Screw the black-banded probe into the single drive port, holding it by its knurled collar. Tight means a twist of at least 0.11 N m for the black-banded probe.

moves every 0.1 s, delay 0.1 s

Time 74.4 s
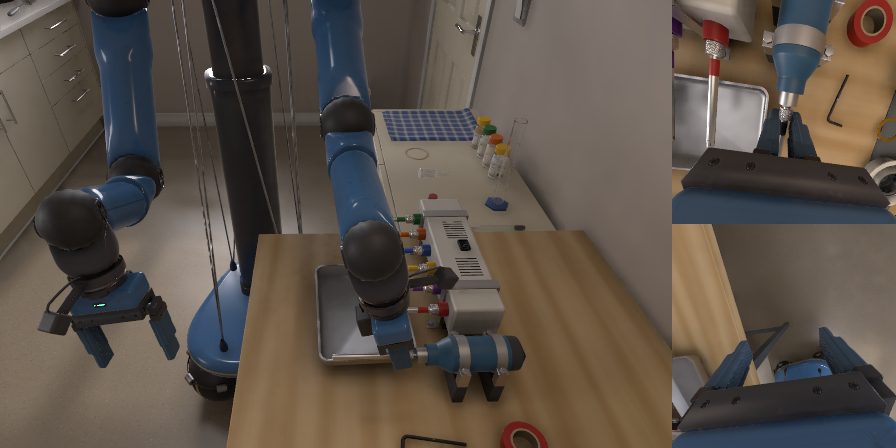C539 R429644350518597482402518498094e405620433 L528650355526597501505500400017e506590434

L501501498492500500500
L501501498486500499500
L501501499483500499500
L500499499482500499500
L500499499477500499500
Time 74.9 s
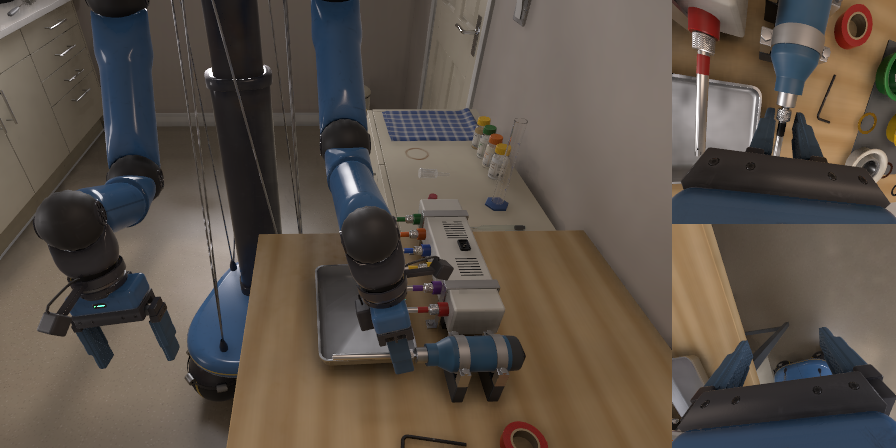C539 R429644350518597482402518498094e405620433 L528650354527594481505479402027e505604443

L500500498469500499500
L500499498465500498500
L500498499465500498500
L500498500476501499500
L500498500490500500500
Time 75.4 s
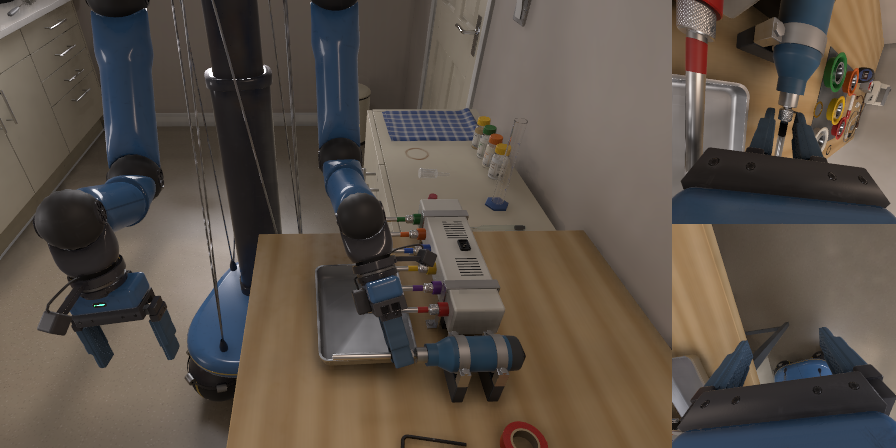C539 R429644350518597482402518498094e405620433 L528650354529569433503430429027e503627468

hold
hold
L500501500500501499473
hold
L500500502
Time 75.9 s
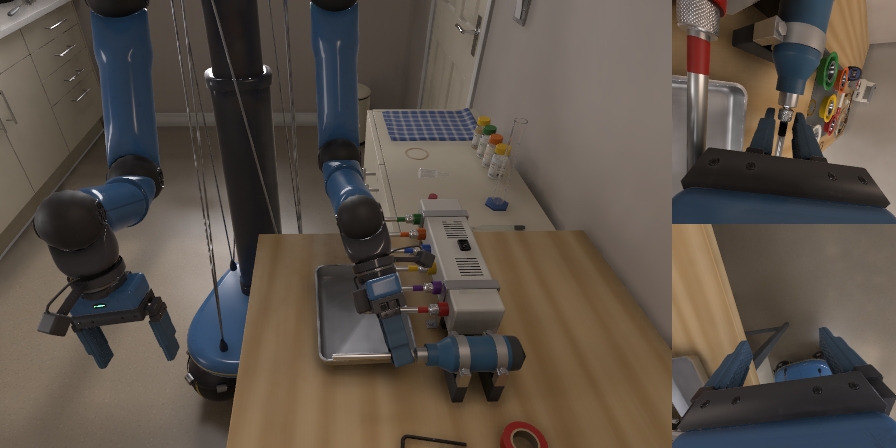C539 R429644350518597482402518498094e405620433 L528649353529565430502426432027e503629472

L500500501502500500500
L500501501512500500500
L500502502522500501500
L500502502526500501500
L500502502526500501500
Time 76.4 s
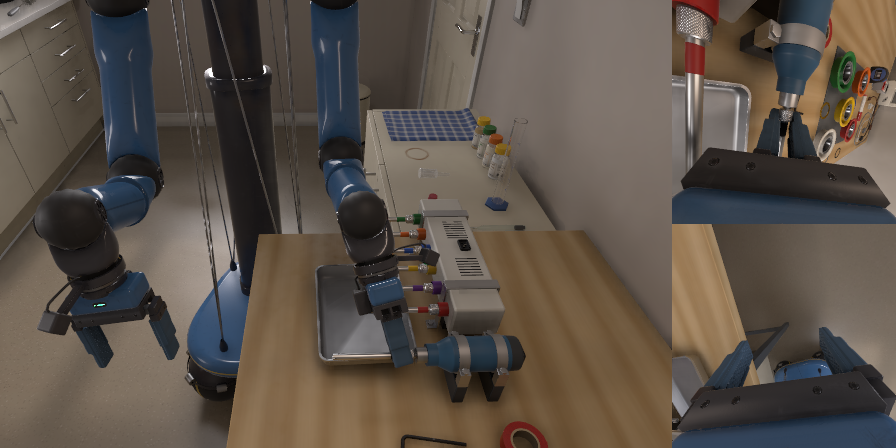C539 R429644350518597482402518498094e405620433 L528650354528580446503443418017e504625464

L500501502526500501500
L500501502526500501500
L500501501523500501500
L500501501519500501500
L500500501516501500500
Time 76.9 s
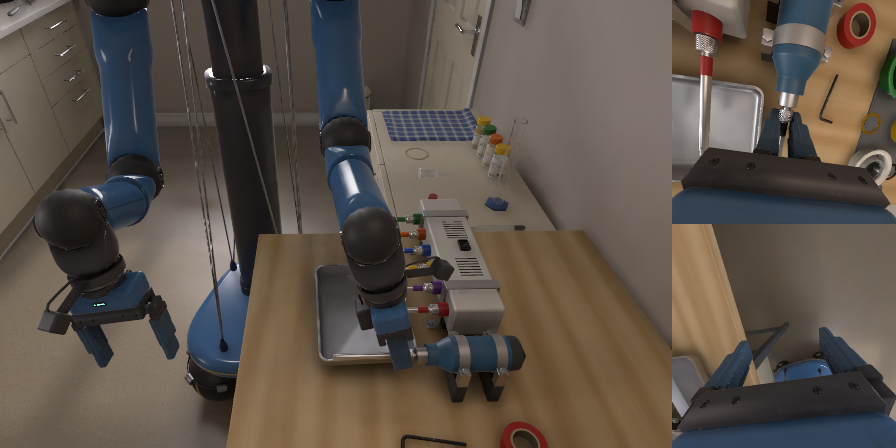C539 R429644350518597482402518498094e405620433 L528650355526596490504488401017e505603442

L500500501510501500500
hold
hold
hold
L500500500499500500510
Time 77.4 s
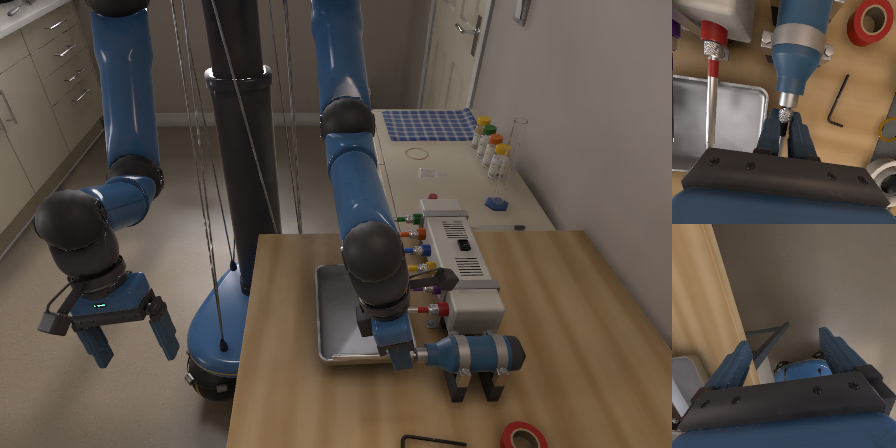C539 R429644350518597482402518498094e405620433 L528650355526597501504500400017e506590434

L500500499498500500500
L500500499492500500500
L500500498486500499500
L500500498483500499500
L500500499481500499500
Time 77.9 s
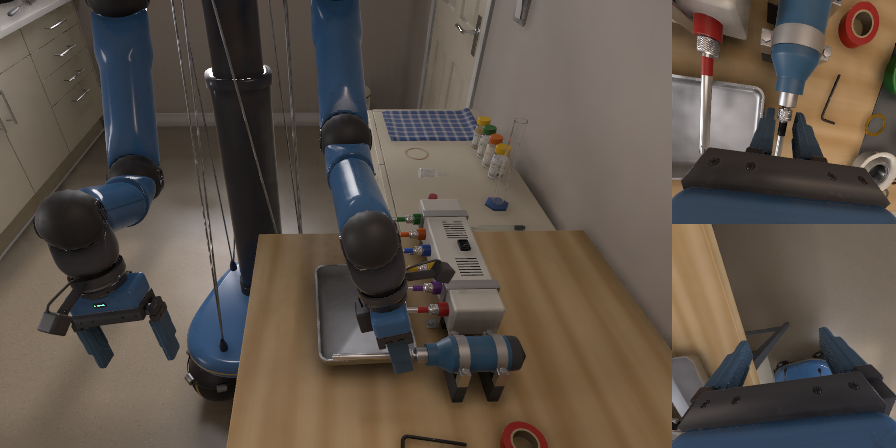C539 R429644350518597482402518498094e405620433 L528650354527595487504485401027e505600440

L501499499475500499500
L500499498468500499500
L500499498465500498500
L500498499466500498500
L500497500477501499500
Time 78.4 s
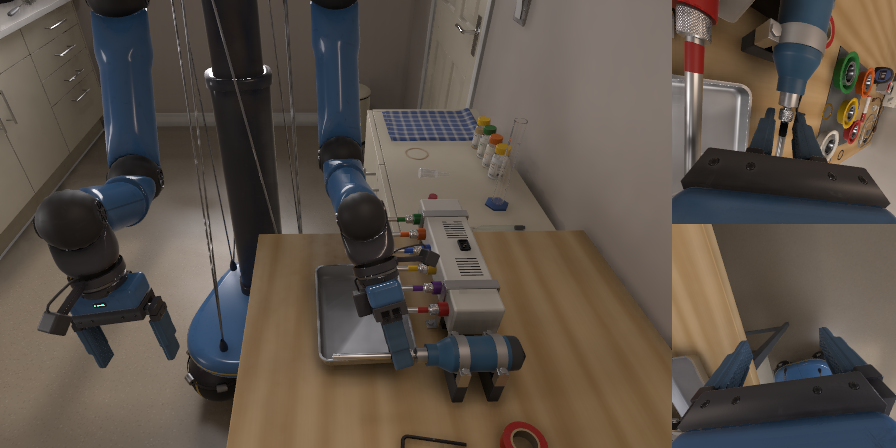C539 R429644350518597482402518498094e405620433 L528650353529574440503436423027e504624463

hold
L500499499498500500500
hold
L500500500500500500473
hold
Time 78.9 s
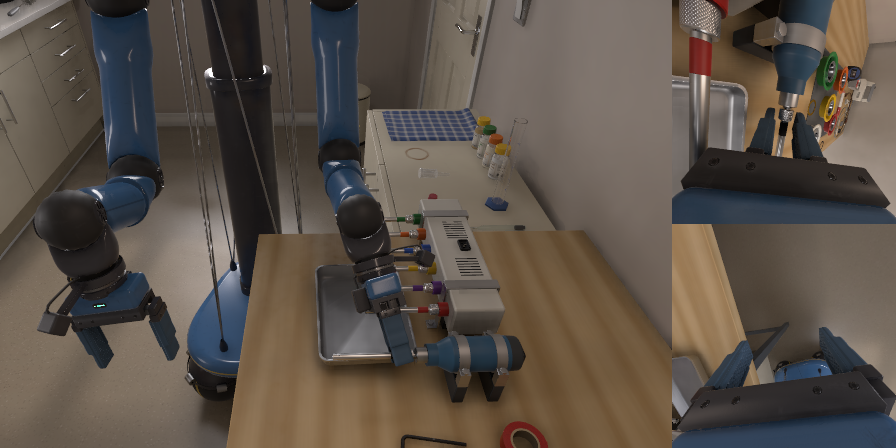C539 R429644350518597482402518498094e405620433 L528649353529565430502426433027e503630472

L500500501500499500500
L500500500
L500500500501500500500
L500501501511500501500
L500502501521500501500
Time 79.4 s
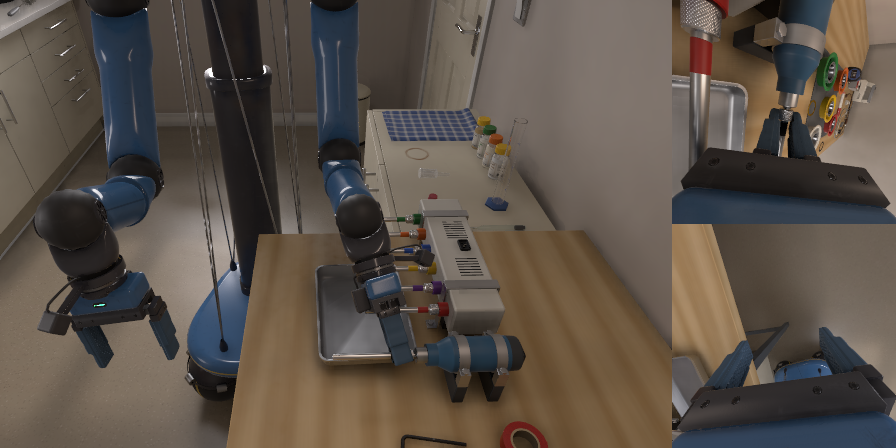C539 R429644350518597482402518498094e405620433 L528649353529567432503428431017e503629472

L500502501526500501500
L500502501527500502500
L500502501527500501500
L500501501526500501500
L500501501522500501500
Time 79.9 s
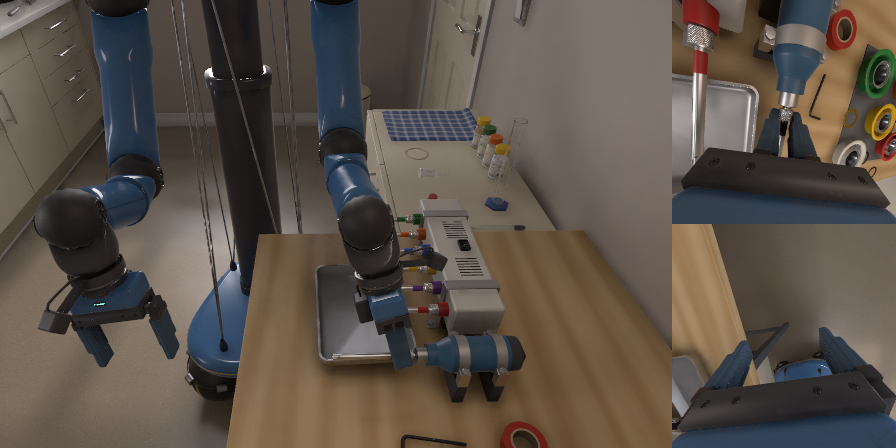C539 R429644351518597482402518497094e405620433 L528650354528592473505471405017e505613451

L500501501518500501500
L500501500517500501500
L500500500511500500500
L500500500504501500500
hold
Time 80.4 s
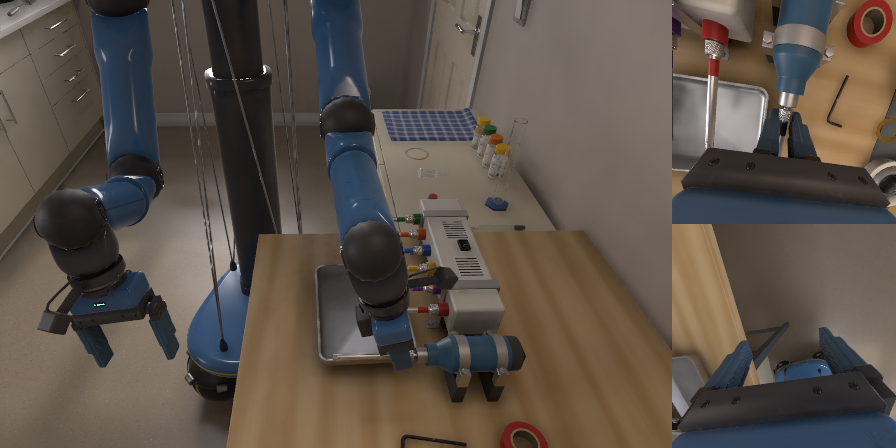C539 R429644350518597482402518498094e405620433 L528650355526596501505500400017e506590434

hold
L500500499499500500510
L500500499498500500500
L500501498492500500500
L500501498486500499500
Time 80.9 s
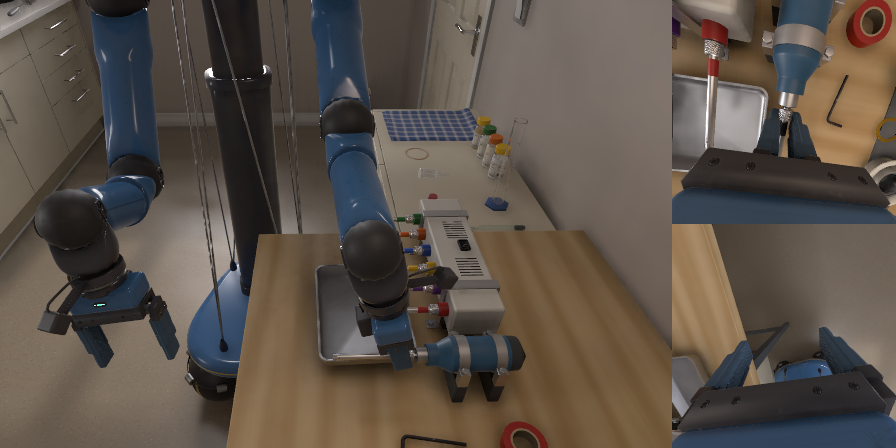C539 R429644350518597482402518498094e405620433 L528650355526597499505498400017e506591434

L501500498483500499500
L501500499482500499500
L500500499476500499500
L500500498469500499500
L500499498465500499500
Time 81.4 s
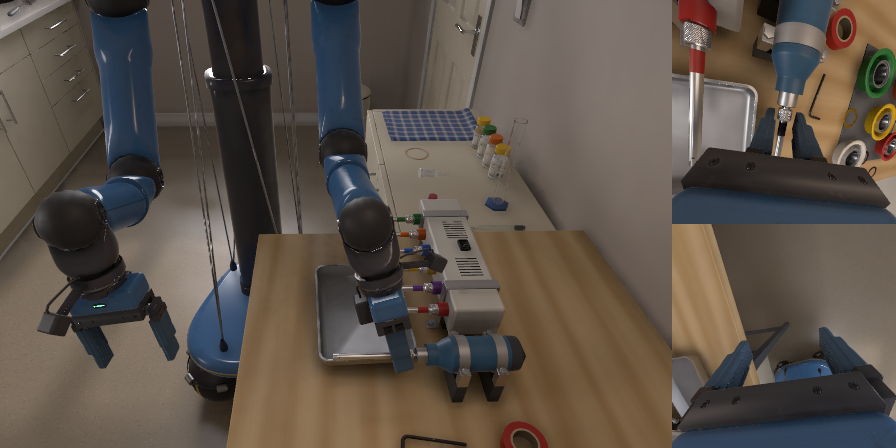C539 R429644350518597482402518498094e405620433 L528650354528588462504460409027e505614451

L500497499465500498500
L500497500476500498500
hold
hold
hold
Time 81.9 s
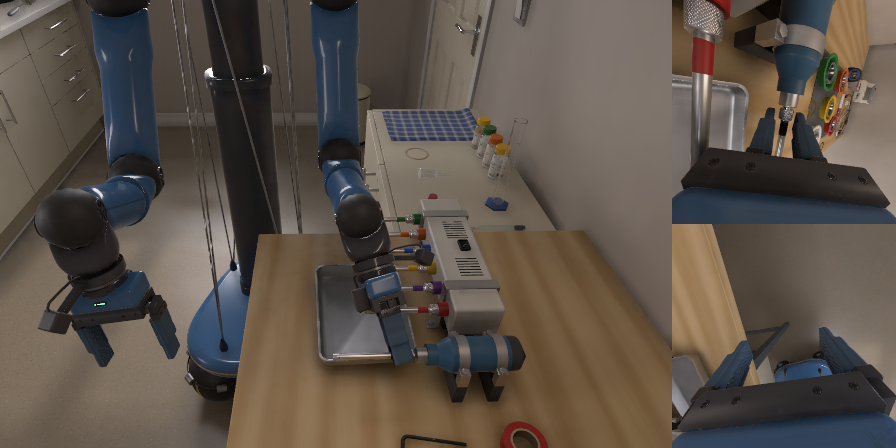C539 R429644350518597482402518498094e405620433 L528649353530565430503427432027e503629472

L500500500499501501473
hold
hold
L500500500502500500500
L500501501512500500500
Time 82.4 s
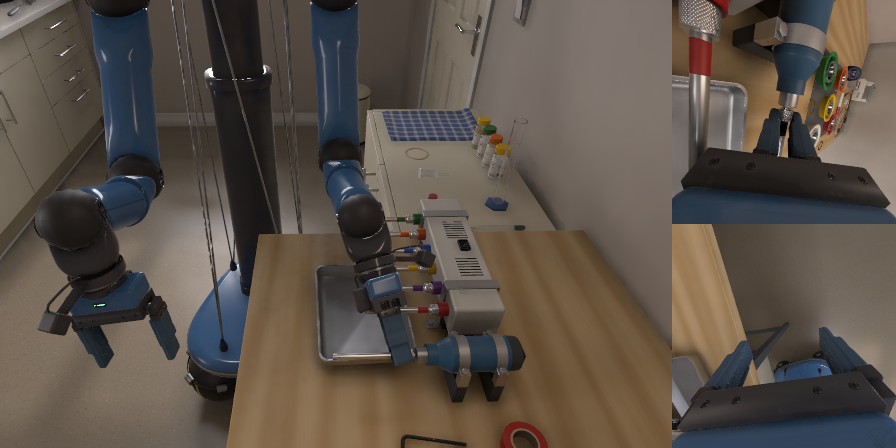C539 R429644350518597482402518498094e405620433 L528649353528565430503426433017e503630472

L500502501522500501500
L500502502526500501500
L500502502526500501500
L500502502527500501500
L500501502526500501500
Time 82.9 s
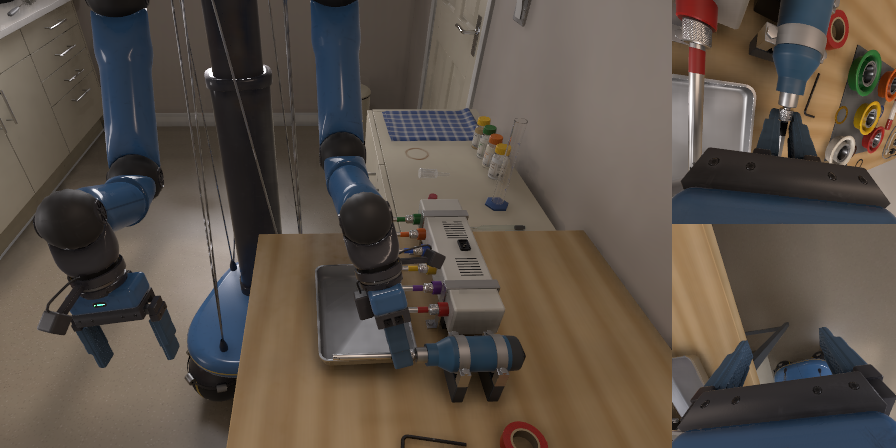C539 R429644350518597482402518498094e405620433 L528650354527589464504461408017e505618455

L500501501522500501500
L500501501519500501500
L500500501516500501500
L500500501510501500500
hold
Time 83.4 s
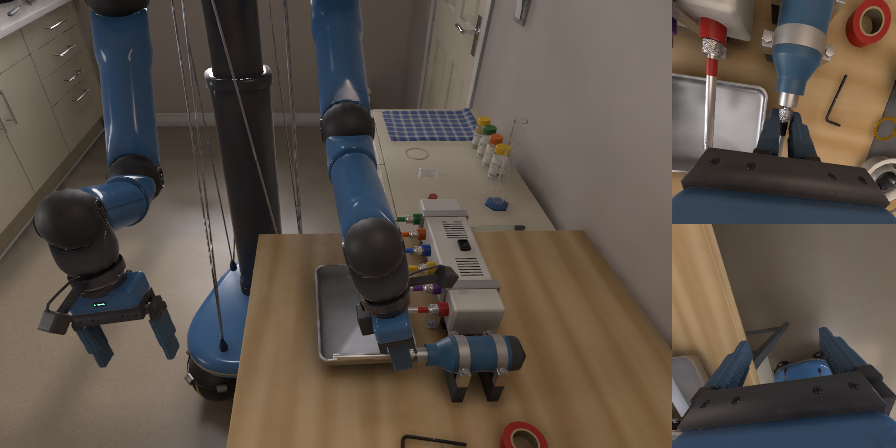C539 R429644350518597482402518498094e405620433 L528650355525597500505499400017e506593436

hold
hold
L501500500499500500510
L501500499498500500500
L501500499492500500500
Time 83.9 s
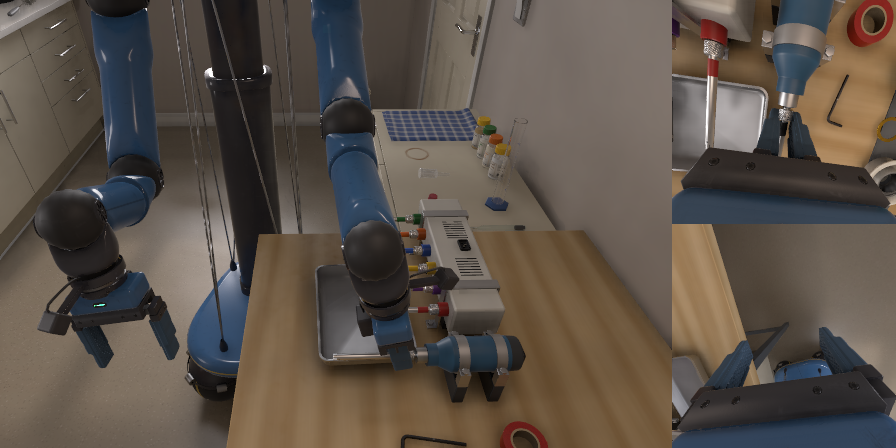C539 R429644350518597482402518498094e405620433 L528650355525597500504499400017e506591434

L501500498486500499500
L501500499483500499500
L500499499481500499500
L500500499475500499500
L500499498468500499500
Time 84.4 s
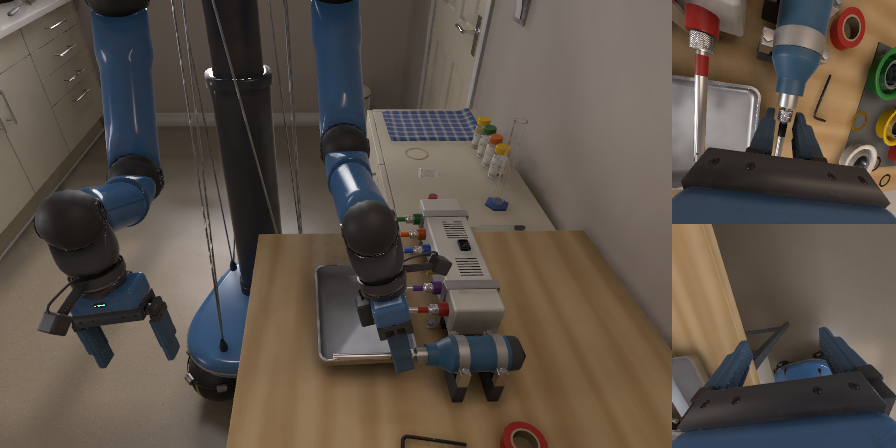C539 R429644350518597482402518498094e405620433 L528650354527592472504469405027e505609447

L500499498465500498500
L500497498466500498500
L500497500478500499500
L501499500491500499500
hold
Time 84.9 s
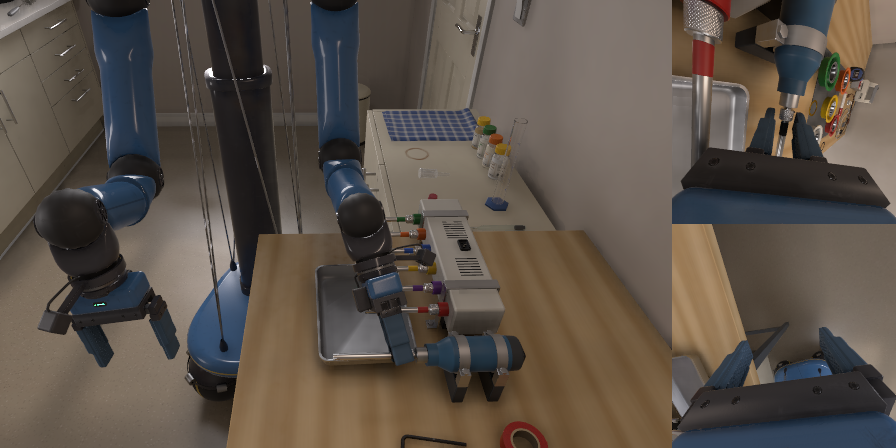C539 R429644351518597482402518498094e405620433 L528649354529566430503427432027e503629471

hold
L500499500500500500473
hold
L500499501501500501500
L500500500503500501500
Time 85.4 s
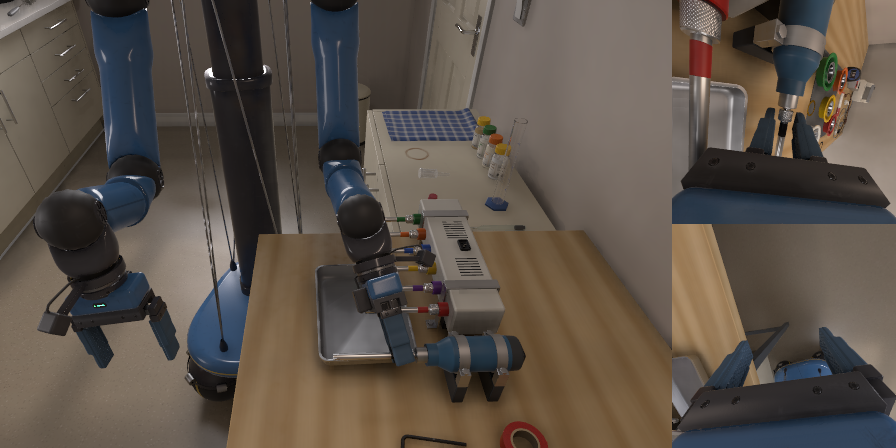C539 R429644350518597482402518498094e405620433 L528649353529565430503426433027e503630472

L500501500511500500500
L500502501521500501500
L500502501526500501500
L500502501527501501500
L500502501527501501500
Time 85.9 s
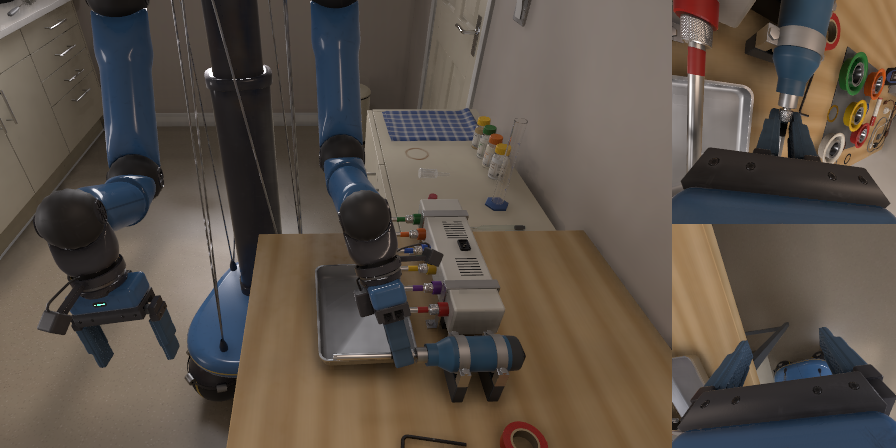C539 R429644350518597482402518498094e405620433 L528650354528585455504452412017e504621460

L500501501526500501500
L500501501522500501500
L500501501518500501500
L500501501516500501500
L500500501511501500500
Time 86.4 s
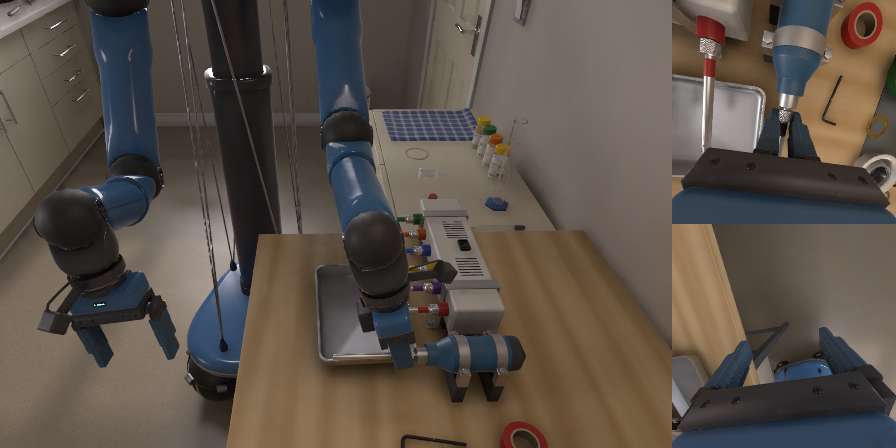C539 R429644350518597482402518498094e405620433 L528650355525597495505494400017e506599439

hold
hold
L500500500
L500500500500500500510
L500500500500500500500
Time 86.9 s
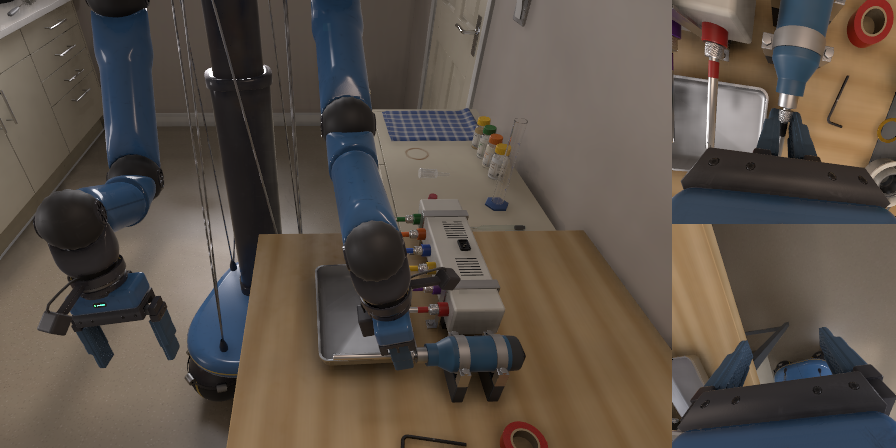C539 R429644350518597482402518498094e405620433 L528650355525597501504500400017e506590434

L499500500499500500500
L499500499493500500500
L500500498487500499500
L501499500484500499500
L500499500483500499500
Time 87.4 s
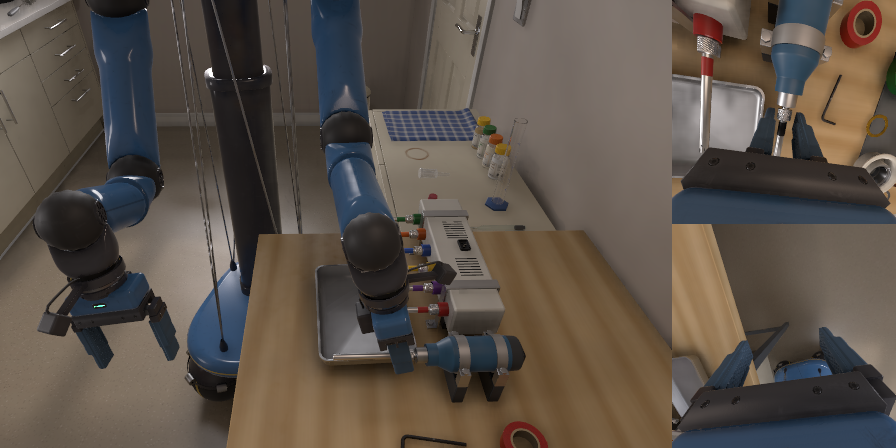C539 R429644350518597482402518498094e405620433 L528650354526596489504487401027e506599439

L500500499478500499500
L500500497470500499500
L501499498465500499500
L501497499464500498500
L500497500473500498500
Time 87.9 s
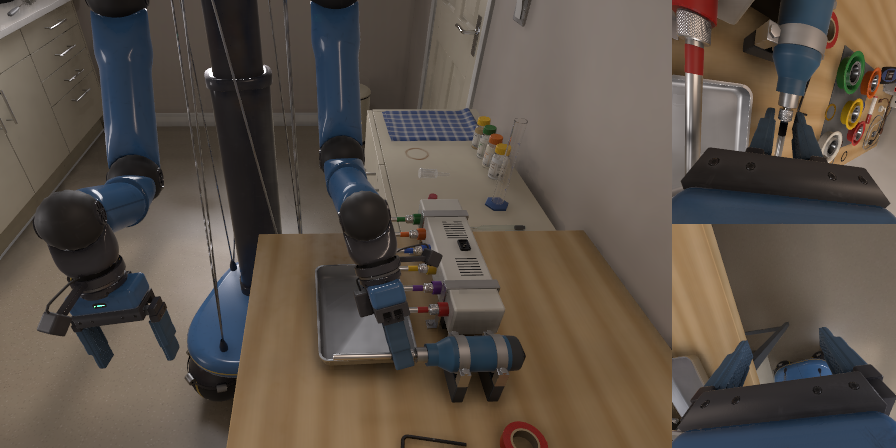C539 R429644350518597482402518498094e405620433 L528650353528577442504439421027e504623461

L500498500488500499500
hold
hold
hold
hold
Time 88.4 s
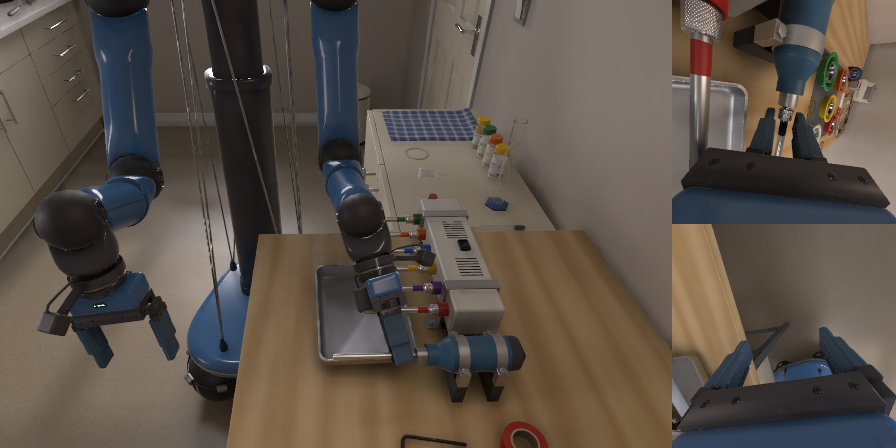C539 R429644350518597482402518498094e405620433 L528649353529566430503427432027e503629472

hold
L500499501
hold
hold
L500500500500500500473
hold
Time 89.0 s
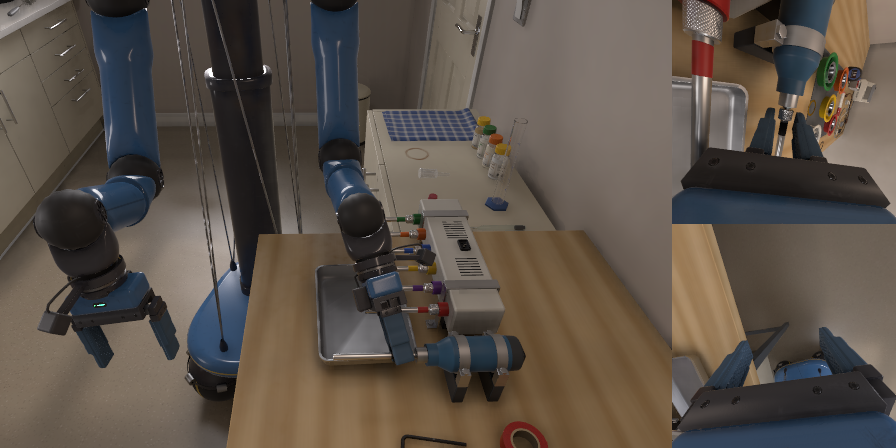C539 R429644350518597482402518498094e405620433 L528649354529566430503426432027e503629472

hold
L500500500501500500500
L500500501511500500500
L500501501522500501500
L500501501526500501500
